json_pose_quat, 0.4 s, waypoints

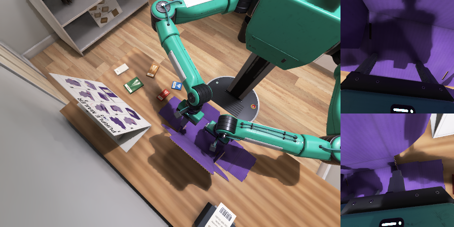R 663 -114 920, 34 -1 -94, -1 -100 1, 0. L 596 38 835, 0 0 -100, 0 -100 0, 99. Base. Camera 864 -19 1628, -26 -23 -94, -65 76 -1
{"right": {"position": [0.663, -0.114, 0.920], "rotation": [0.004, 0.985, -0.005, 0.173], "gripper": 0.000}, "left": {"position": [0.596, 0.038, 0.835], "rotation": [0.000, 1.000, 0.000, 0.000], "gripper": 0.099}, "base": [0.000, 0.000, 0.000]}

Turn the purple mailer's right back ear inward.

{"right": {"position": [0.648, -0.112, 0.897], "rotation": [0.004, 0.982, -0.005, 0.190]}, "left": {"position": [0.595, 0.039, 0.818], "rotation": [-0.002, 1.000, -0.001, -0.003], "gripper": 0.100}}
